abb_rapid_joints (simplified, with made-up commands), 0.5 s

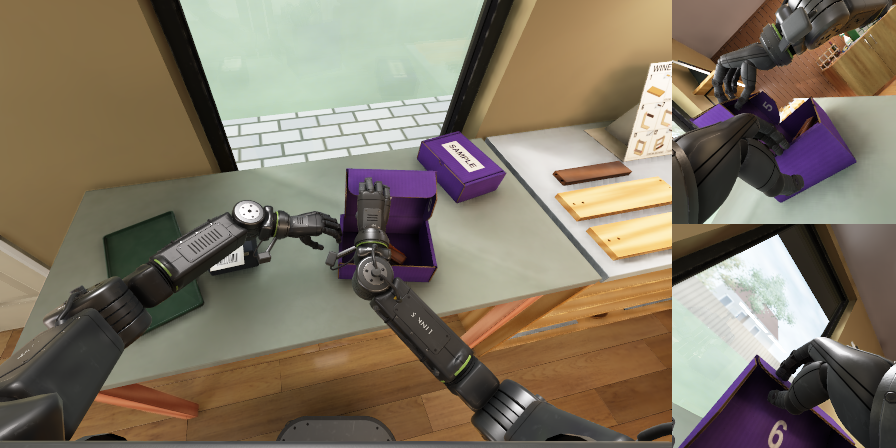R joints 11 12 -41 101 -78 -45 86, 568 -62 1058, 90 -5 -44, 44 -3 90, 19, tips 14 25 105, 18 55 105, 8 57 105, -10 53 101, -23 59 91. L joints 42 28 -61 69 123 -47 -87, 524 19 933, 7 -52 -85, -11 85 -52, 37, tips 13 -14 105, 17 -64 105, 3 -63 105, -11 -64 102, -24 -66 92. Torso joints 856. Base. Head 0 52. Camera 124 1 1519, 62 0 -79, 0 -100 0
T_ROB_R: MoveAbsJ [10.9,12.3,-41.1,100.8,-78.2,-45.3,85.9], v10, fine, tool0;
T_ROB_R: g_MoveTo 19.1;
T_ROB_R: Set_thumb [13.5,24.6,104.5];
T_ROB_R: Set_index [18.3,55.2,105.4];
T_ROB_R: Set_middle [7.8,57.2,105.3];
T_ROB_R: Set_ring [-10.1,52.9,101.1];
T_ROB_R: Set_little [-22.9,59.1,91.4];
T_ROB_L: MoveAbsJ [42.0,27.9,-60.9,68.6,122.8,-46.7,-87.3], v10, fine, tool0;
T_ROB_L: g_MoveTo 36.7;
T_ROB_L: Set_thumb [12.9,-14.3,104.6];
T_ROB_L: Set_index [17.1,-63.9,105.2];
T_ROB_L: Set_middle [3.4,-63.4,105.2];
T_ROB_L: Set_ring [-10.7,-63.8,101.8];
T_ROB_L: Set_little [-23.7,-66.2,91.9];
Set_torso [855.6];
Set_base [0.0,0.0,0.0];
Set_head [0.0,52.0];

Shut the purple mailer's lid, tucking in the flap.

T_ROB_R: MoveAbsJ [15.6,11.6,-39.4,102.6,-46.9,-51.3,61.9], v50, fine, tool0;
T_ROB_R: g_MoveTo 45.5;
T_ROB_R: Set_thumb [12.6,8.5,104.4];
T_ROB_R: Set_index [17.4,71.7,104.7];
T_ROB_R: Set_middle [0.3,81.7,102.8];
T_ROB_R: Set_ring [-11.0,75.0,101.4];
T_ROB_R: Set_little [-23.1,71.7,92.1];
T_ROB_L: MoveAbsJ [42.2,27.2,-61.7,67.3,121.8,-46.4,-87.1], v20, fine, tool0;
T_ROB_L: g_MoveTo 22.1;
T_ROB_L: Set_thumb [12.8,-14.4,104.6];
T_ROB_L: Set_index [16.8,-48.4,102.4];
T_ROB_L: Set_middle [3.4,-63.4,105.1];
T_ROB_L: Set_ring [-10.7,-63.5,101.8];
T_ROB_L: Set_little [-23.6,-66.3,91.9];
Set_torso [854.8];
Set_base [0.0,0.1,0.0];
